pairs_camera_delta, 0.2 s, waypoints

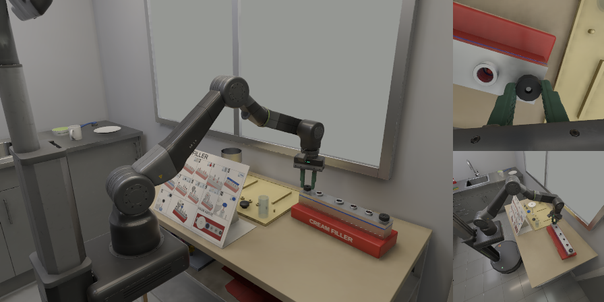R 324 135 1247, 2 95 32, -88 -13 45, 30. Base. Camera 665, -2 -95 -32

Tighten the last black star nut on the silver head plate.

position x=+0 y=+1 z=+0 rotation rx=+0.0 ry=-0.5 rz=-0.4 grip=+14 | base forward=+0 left=+0 turn_left=+0.0
